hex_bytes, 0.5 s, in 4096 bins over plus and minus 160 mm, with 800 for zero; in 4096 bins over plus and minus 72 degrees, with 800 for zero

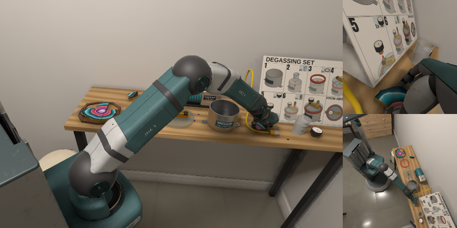R 438 594 749, -1 90 43, 100 0 2, 29, tips 15 15 124, 15 76 125, 6 44 71. Camera 610, 3 59 80, 100 -6 0

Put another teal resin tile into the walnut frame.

8267FC7C57FB804803DE58088817E68117847EC8018027B7
